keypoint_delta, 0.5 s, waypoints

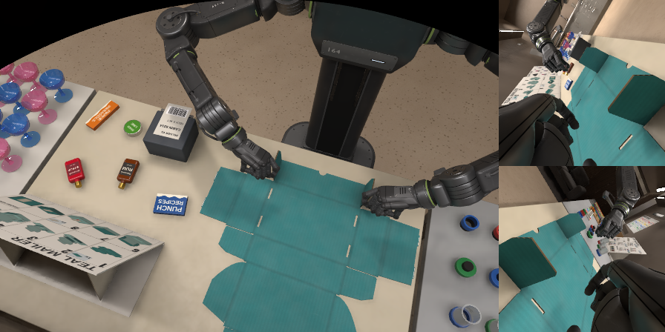R 11 854 446, 6 94 -35, 93 -18 -33, 26, tips 13 13 90, 13 66 91, 5 37 62, -8 34 56, -18 33 50. L 293 853 346, -27 94 -22, 93 19 -33, 25, tips 13 -14 90, 13 -66 91, 5 -37 62, -8 -33 56, -18 -33 50. Base. Camera 942, -2 87 49, 100 2 0

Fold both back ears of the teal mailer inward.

R430541399508498494500498498t500501500i500499500m500500500r500500500l500500499 L491541376496501500489497504t501500499i500500501m500500501r500500500l500500500 B500500500
